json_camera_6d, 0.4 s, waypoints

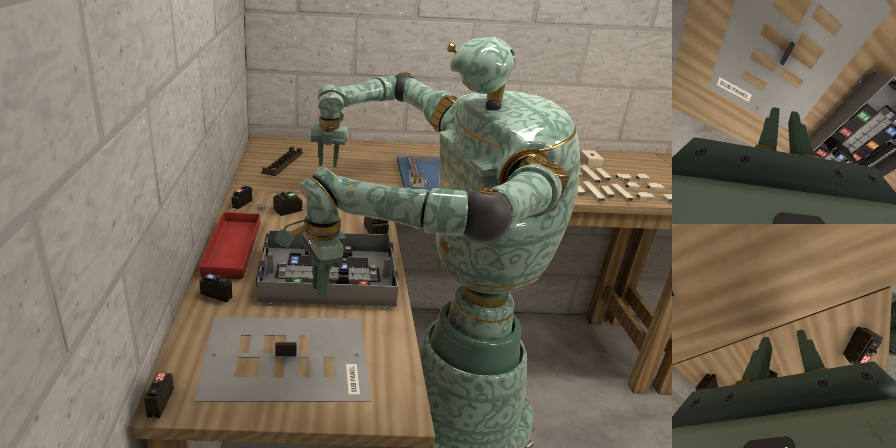R -26 -201 1848, -4 88 47, 99 11 -10, 36. L -32 125 1141, -5 89 46, -36 -45 82, 15. Base. Camera 1661, 4 -88 -47
{"right": {"position": [-0.026, -0.201, 1.848], "rotation": [0.141, -0.463, 0.875, 0.989, 0.106, -0.104], "gripper": 0.036}, "left": {"position": [-0.032, 0.125, 1.141], "rotation": [-0.934, 0.127, -0.335, -0.355, -0.447, 0.821], "gripper": 0.015}, "base": [0.000, 0.000, 0.000]}

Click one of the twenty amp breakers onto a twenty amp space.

{"right": {"position": [-0.026, -0.201, 1.849], "rotation": [0.141, -0.463, 0.875, 0.989, 0.107, -0.103], "gripper": 0.036}, "left": {"position": [-0.032, 0.125, 1.141], "rotation": [-0.934, 0.128, -0.335, -0.355, -0.447, 0.821], "gripper": 0.015}, "base": [0.002, 0.011, -0.017]}
